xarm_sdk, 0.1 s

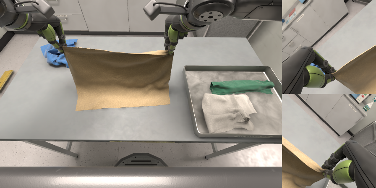R 456 -92 1026, 0 1 -100, 99 13 1, 0, tips 13 37 125, 22 47 124, 7 49 126, -10 43 56, -22 42 51. L 460 262 1023, -1 0 -100, -99 10 1, 0, tips 14 -41 125, 25 -46 124, 8 -50 125, -10 -43 56, -22 -41 51. Base. Head 0 58. Camera 91 1 1327, 53 0 -85, 0 -100 0
right.set_servo_cartesian([455.6, -92.5, 1025.6, 179.7, -0.3, 97.4])
right.set_gripper_position(0)
right.move_thumb(13.0, 37.3, 125.0)
right.move_index(22.5, 46.6, 124.4)
right.move_middle(6.9, 48.9, 125.7)
right.move_ring(-9.8, 42.6, 55.7)
right.move_little(-21.9, 41.9, 50.8)
left.set_servo_cartesian([460.0, 261.7, 1023.4, 179.6, 0.1, -95.9])
left.set_gripper_position(0)
left.move_thumb(13.6, -41.1, 124.9)
left.move_index(25.4, -45.6, 124.1)
left.move_middle(7.7, -50.2, 125.4)
left.move_ring(-10.0, -43.1, 55.9)
left.move_little(-21.7, -41.4, 51.0)
base.move(0.0, 0.0, 0.0)
head.move(0.0, 58.0)

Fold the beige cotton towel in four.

right.set_servo_cartesian([477.7, -92.5, 1007.2, 179.5, -0.3, 97.4])
right.move_thumb(18.2, 69.1, 110.6)
right.move_index(19.2, 33.5, 118.5)
right.move_middle(4.3, 34.7, 117.6)
right.move_ring(-9.9, 42.8, 55.4)
right.move_little(-21.5, 41.9, 50.8)
left.set_servo_cartesian([481.7, 261.5, 1004.6, 179.9, 0.1, -95.9])
left.move_thumb(18.6, -72.1, 110.7)
left.move_index(18.5, -33.8, 118.6)
left.move_middle(4.4, -36.5, 117.7)
left.move_ring(-9.9, -42.7, 55.8)
left.move_little(-21.3, -41.2, 51.3)
